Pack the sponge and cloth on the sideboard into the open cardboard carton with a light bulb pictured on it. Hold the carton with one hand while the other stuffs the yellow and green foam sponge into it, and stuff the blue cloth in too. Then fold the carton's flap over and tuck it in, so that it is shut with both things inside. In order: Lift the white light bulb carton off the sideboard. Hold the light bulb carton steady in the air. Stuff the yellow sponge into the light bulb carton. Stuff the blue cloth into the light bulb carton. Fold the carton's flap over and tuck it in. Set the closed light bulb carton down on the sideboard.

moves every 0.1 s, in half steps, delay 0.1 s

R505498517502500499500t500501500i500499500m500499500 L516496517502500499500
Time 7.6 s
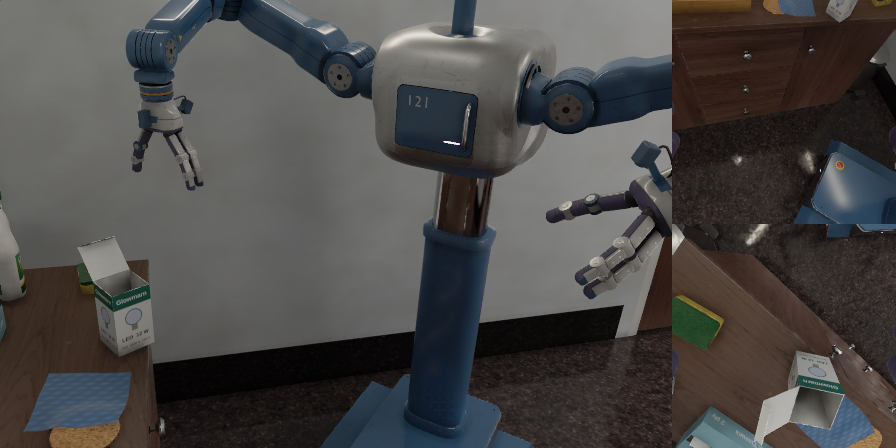C524 R420602533500600504588502452126t500425646i512574647m488574647e444521610 L575580421421561510504488599126t500575645i512426647m488426647e670528484

R504500524504496498500t500512500i500488500m500488500
R504508518502484505500
R506518513502468514500t500511499i500489499m500489499 L514498518
R506528508505454522500t500502501i500499500m500499500
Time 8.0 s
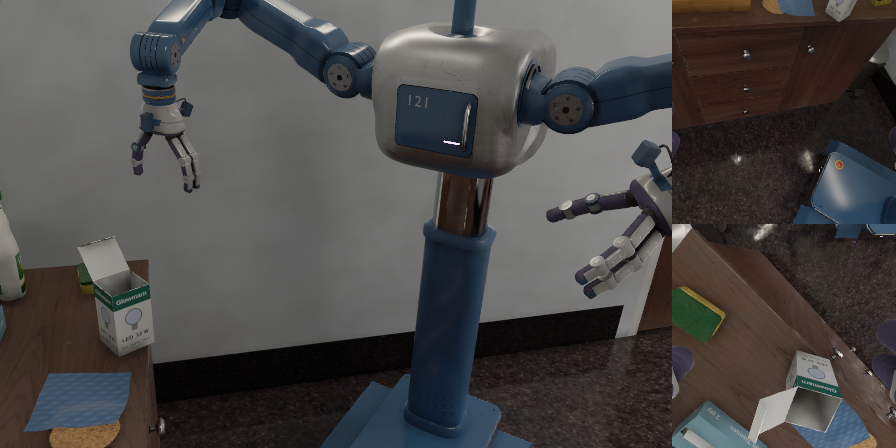C524 R420604533496600506592506460109t500436646i512562647m488562647e444520609 L575580421422561512504487599126t500575645i512426647m488426647e670527484

R506534504508444527500t500514503i500490502m500490502
R504536500508438529500t500499500i500498500m500498500
R503536501510436528500t500499498i500499499m500499499
R503538501512434527500t500498499i500500499m500500499
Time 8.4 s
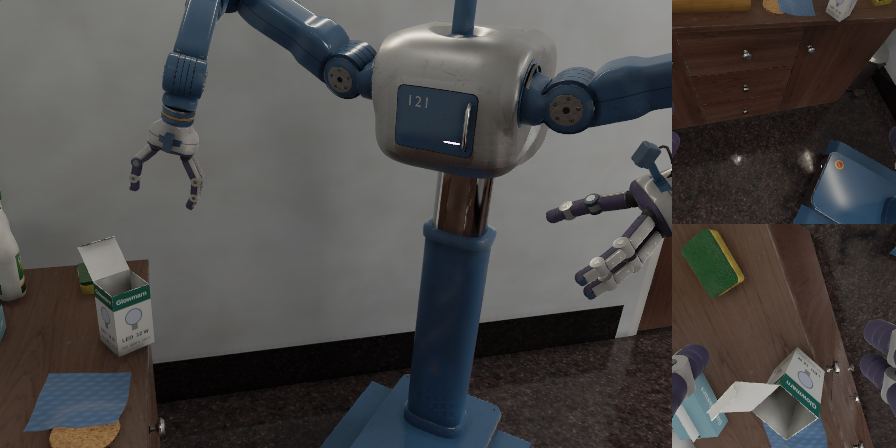C524 R420612530473596505596527503097t500442647i512556648m488557648e444516603 L575580421422561512504487599126t500575645i512426647m488426647e670527484

R504538498514434527500t500517501i500487501m500487501
R503536497516436526500t500500499i500501500m500501500
R502534495517436528500
R501536493517436528500t500491498
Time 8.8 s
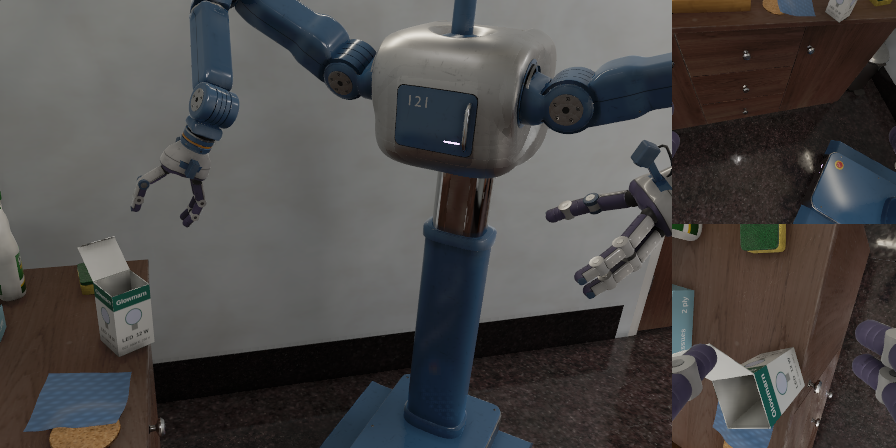C524 R420620526452588497574542552090t500446647i512553648m488553648e444514594 L575580421422561512504487599126t500575645i512426647m488426647e670527484

R502536490518434527500
R501536488520434526500
R503536488521436528500
R502534486520438530500
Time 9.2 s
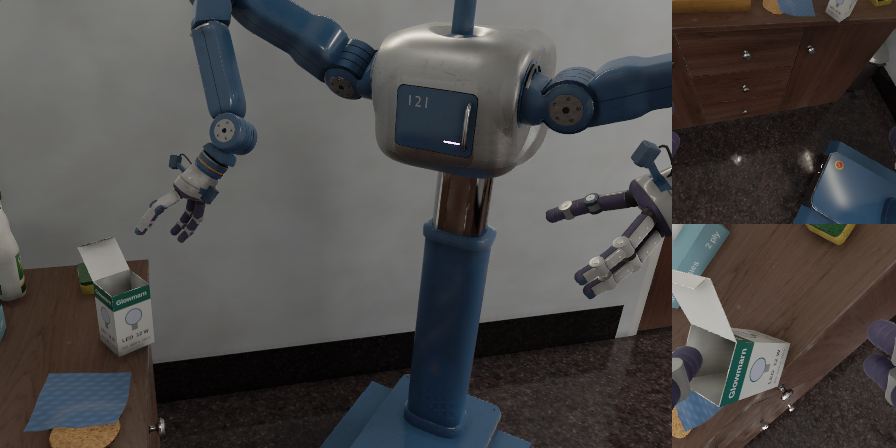C524 R420629521441578482530543585101t500440645i512558647m488558647e442516582 L575580421422561512504487599126t500575645i512426647m488426647e670527484

R503536483520438530500
R505538481520438530500
R506538480521438532500
R506540478520438535500
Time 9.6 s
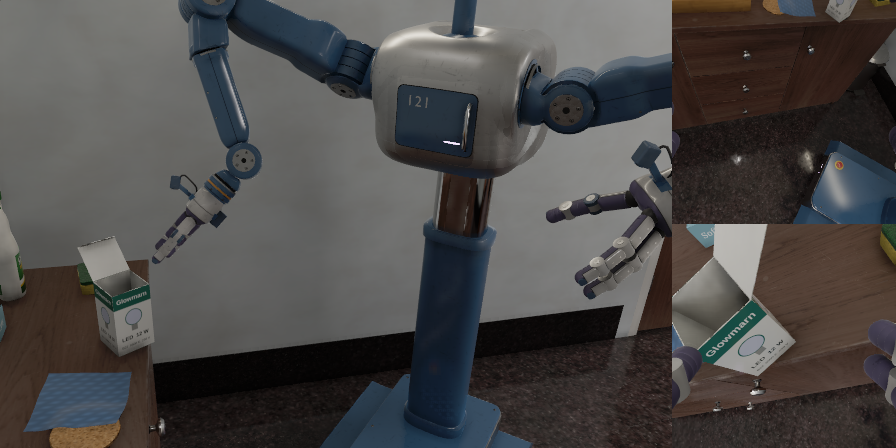C524 R422637514436568464478528593101t500440645i512558647m488558647e441522569 L575580421422561512504487599126t500575645i512426647m488426647e670527484

R506538480517442534500
R505534482516450530500
R503524488511462524500
R504516494507474516500
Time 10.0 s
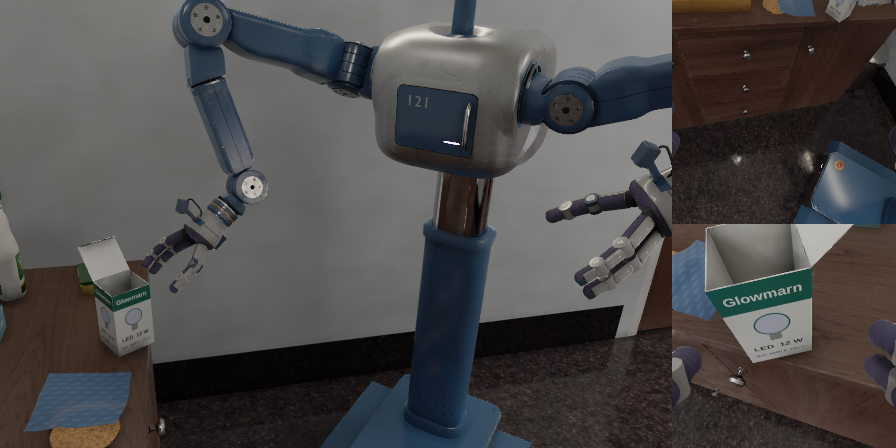C524 R423646508439559447438506578101t500440645i512558647m488558647e440533559 L575580421422561512504487599126t500575645i512426647m488426647e670527484

R502508499504486509500
hold
hold
hold
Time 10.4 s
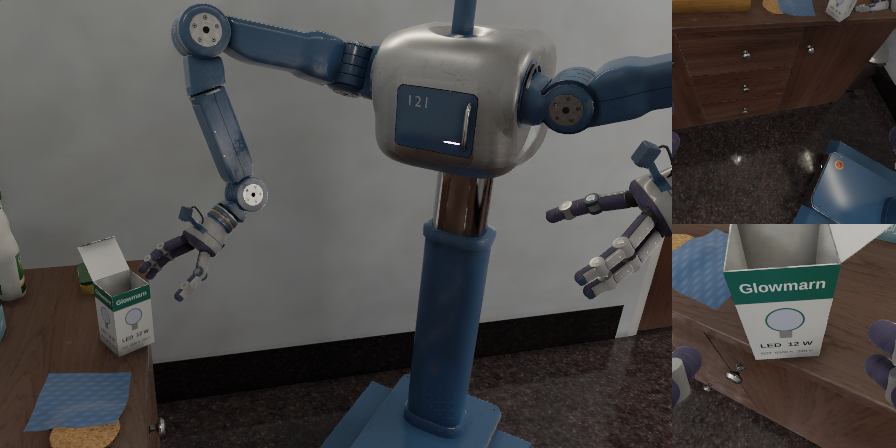C524 R424647507441557443431500572101t500440645i512558647m488558647e440536557 L575580421422561512504487599126t500575645i512426647m488426647e670527484

hold
hold
R499496512
R499494512
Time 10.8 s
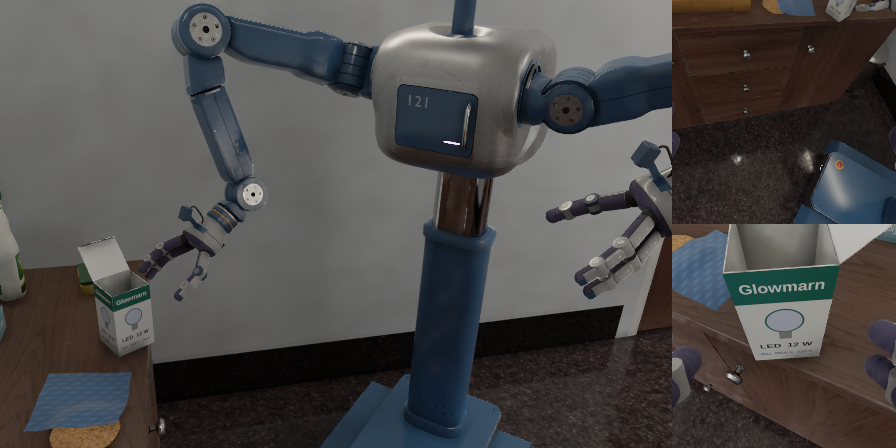C524 R424647507441557443431500572101t500440645i512558647m488558647e440536557 L575580421422561512504487599126t500575645i512426647m488426647e670527484

hold
R499498507
hold
Rt500502501
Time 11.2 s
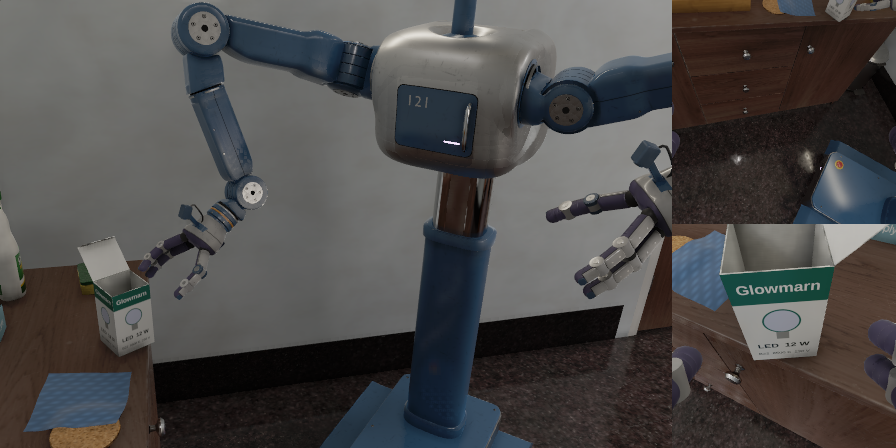C524 R423647508441557443431500572101t500440645i512558647m488558647e439536559 L575580421422561512504487599126t500575645i512426647m488426647e670527484

R493500499t500508501i500496500m500496500
R483504486500498500500t500507500
R473508473500496500500t500504500i500496500m500496500
R466510467500496500500i500496500m500496500
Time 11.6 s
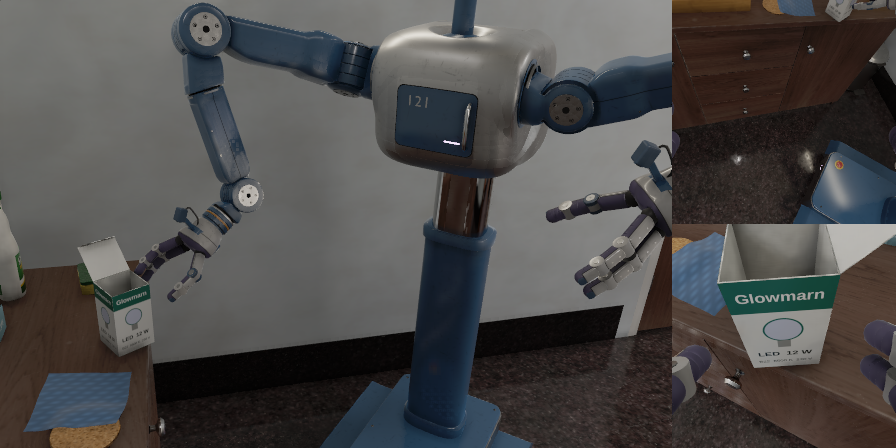C524 R421648505441557442430500572092t500447646i512555647m488555647e440536557 L575580421422561512504487599126t500575645i512426647m488426647e670527484

R465508465i500496500m500496500
R466506467t500497500i500500499m500500499
R469504474t500508500i500492500m500492500
R476502480t500503500i500498500m500498500
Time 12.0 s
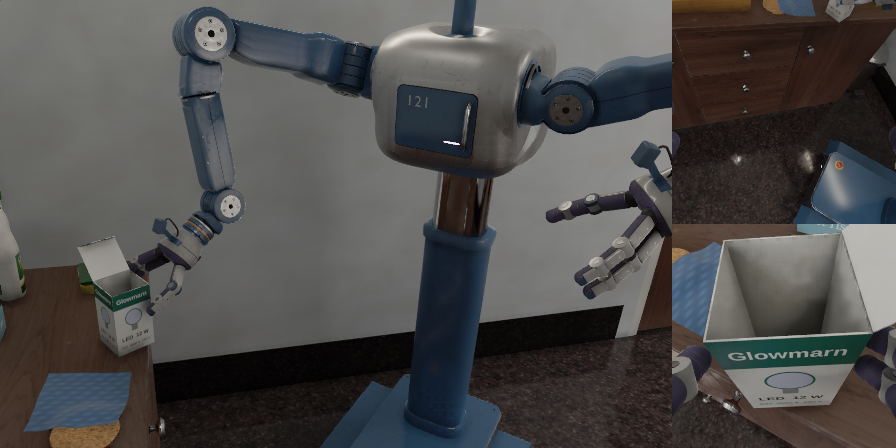C524 R413650496442557442429500571090t500445646i512552646m488552646e442537550 L575580421422561512504487599126t500575645i512426647m488426647e670527484

R484500489t500512500i500490501m500490501
Rt500498500i500502500m500502500
hold
hold
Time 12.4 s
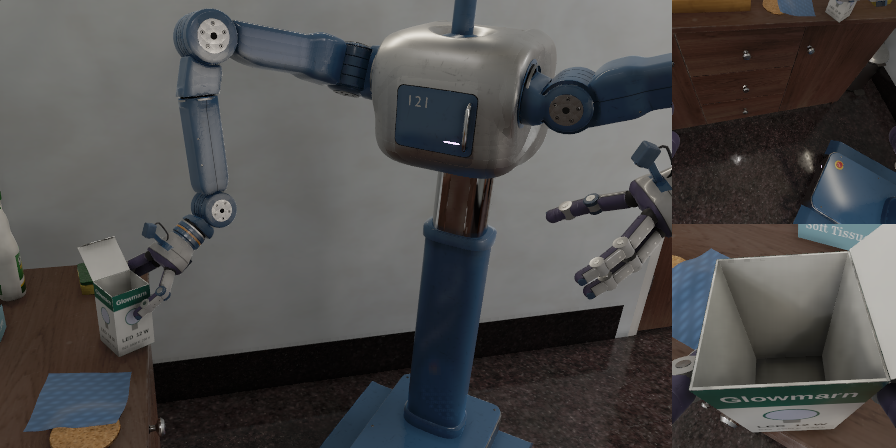C524 R410651493442557442429500571078t500452646i512547647m488547647e444537548 L575580421422561512504487599126t500575645i512426647m488426647e670527484

Rt500500499i500499500m500499500
R500498504t500505500i500495500m500495500
hold
Rt500504500i500495500m500495500
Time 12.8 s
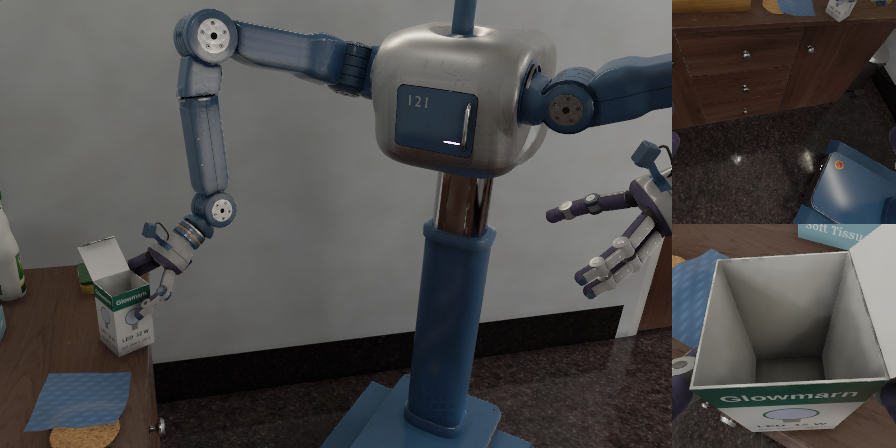C524 R410651493442557442429500571078t500452646i512547647m488547647e444537548 L575580421422561512504487599126t500575645i512426647m488426647e670527484

Ri500495500m500495500
Ri500495500m500495500
Rt500497500i500495500m500495500
Ri500495500m500495500
